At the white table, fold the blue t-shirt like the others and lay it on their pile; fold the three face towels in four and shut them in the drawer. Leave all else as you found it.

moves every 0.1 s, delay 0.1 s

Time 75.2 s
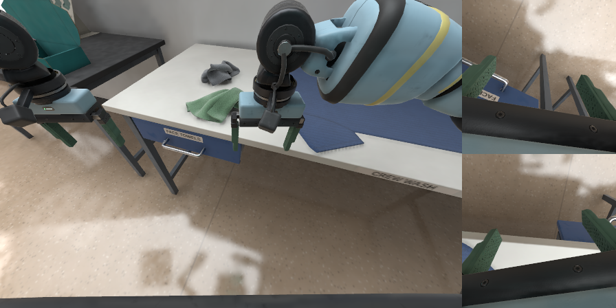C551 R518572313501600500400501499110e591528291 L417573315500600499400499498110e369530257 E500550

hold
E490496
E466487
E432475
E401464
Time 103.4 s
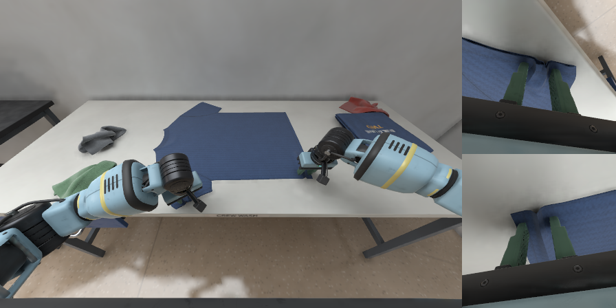C546 R574630348500596527400501499030e622567274 L459630318485596522417500445030e398588276 E500546

hold
R500505500499500500495 L500504500499500500495
hold
R500505500500500500494 L500504500499500500494
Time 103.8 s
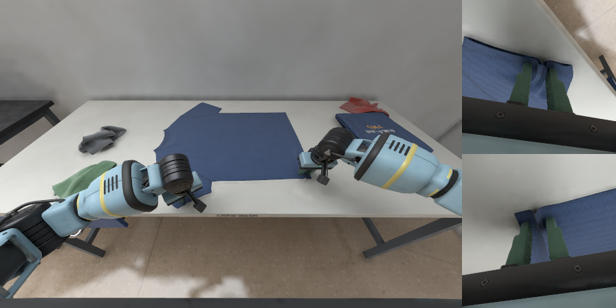C546 R574630348500596526400501499021e621567274 L459630318485596522417500445021e398588276 E500546

hold
R501505499499500501492 L500504500500500500493
R500505499499500500492 L500504500500500500493
hold
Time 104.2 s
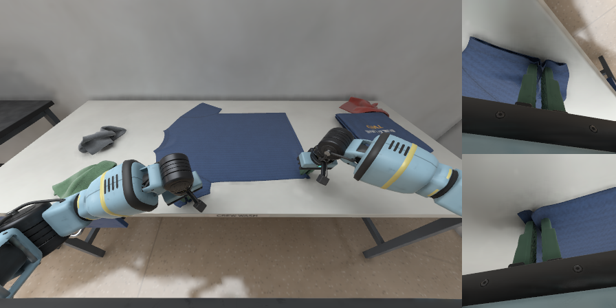C546 R574630348500596527400500499006e622567273 L460630318485597522417500445007e398588276 E500546

hold
hold
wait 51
R501500499 L499499499
R501495498 L499495498
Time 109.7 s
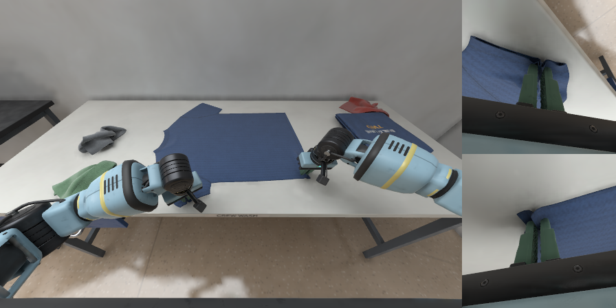C546 R574630348500596527400501499006e622567274 L460630318485596522417500445007e398588276 E500546

R501490498 L500490498500500500495e497493503
R500487497 L500488498e497489505
R500487497 L499489498e497488505
R500489498 L500490498e497489505
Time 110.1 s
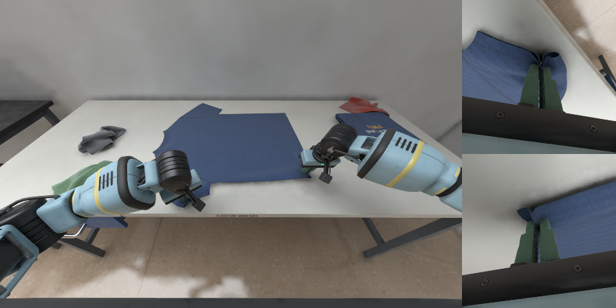C546 R574626346500597526400501499006e623565273 L459626317485596522417500445004e397585277 E500546

R500494499 L500493499
hold
hold
hold
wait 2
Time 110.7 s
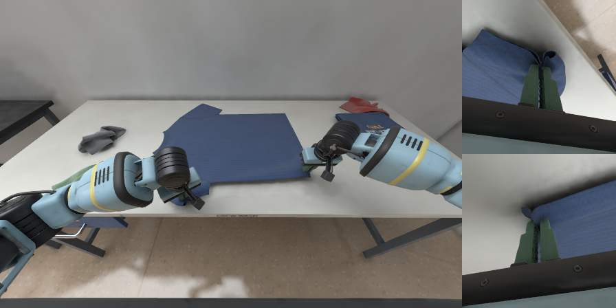C546 R574624346500597526400501499006e623564273 L459623317485597522417500445004e396582278 E500546

R501500493499500500500 L500501493499500499500e496495500
R501500486 L500501487498501499500e493491501
R500500482498500500500 L500500484497501499500e493494499
R500501482498500500500 L500500484497500498500e494498497
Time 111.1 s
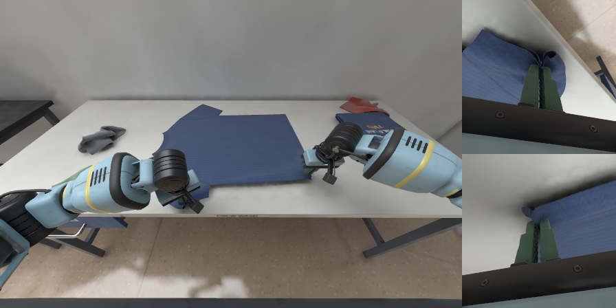C546 R575623342500597525400501499006e625563271 L459623313486597520416500446004e395580278 E500546

R500501483498500500500 L500500485497500498500e493495498
R501502482497500500500 L500501485497501498500e493491500
R500500483 L500500484497501499500e493493499
R501500483498500500500 L500501484497500499500
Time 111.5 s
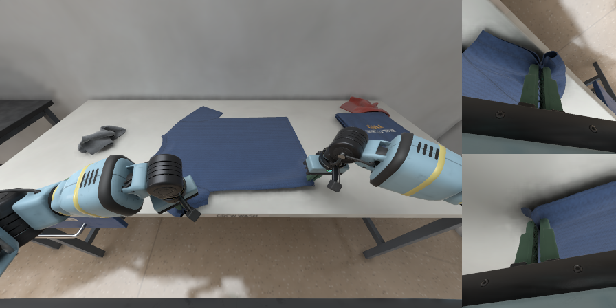C546 R575623335500598522400500499006e627563268 L460623306489598516416500446004e392578277 E500546

R500501483498500500500 L500501485497500499500
R500501482497500500500 L499501485498501498500
R500500483 L499500484498501498500
R500500483498500500500 L500500484497500498500
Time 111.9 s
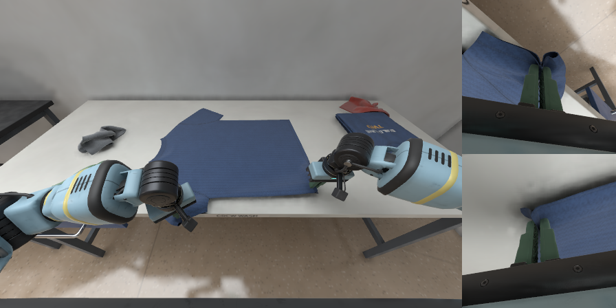C546 R575624327500598519400500499006e630563265 L459624300492599513415500447004e390578276 E500546

R501501483498500500500 L500500485497500499500
R501501483498500500500 L500500485497501499500
R500500483498500500500 L500501485497501499500
R500500482497500500500 L500501484497501498500
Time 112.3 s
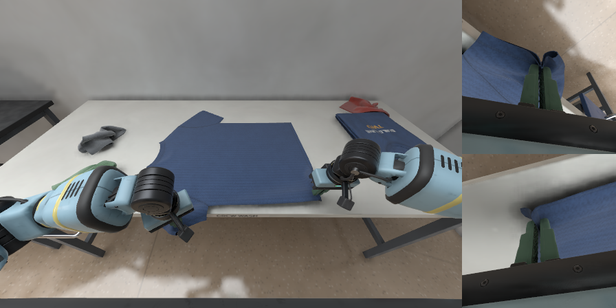C546 R575624320500599516400500499006e632562261 L460624293494599509415499448004e388579274 E500546

R500500483 L500500485
R500500483498500499500 L500500485498500499500
R501501483498500499500 L500500484497500499500
R500501483498500500500 L500500484497501498500
